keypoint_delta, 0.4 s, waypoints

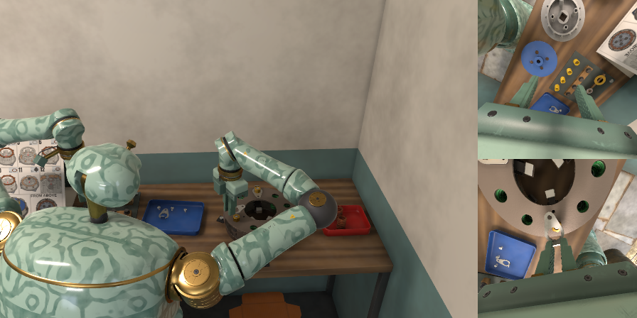R -13 845 1023, -1 100 0, 56 1 -83, 13. L -434 785 1025, 0 100 0, -41 0 91, 66. Base. Camera 991, 1 55 84, 100 -2 0

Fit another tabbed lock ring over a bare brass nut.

R504516499507500487493500509 L500500502499501498500501498 B500501500
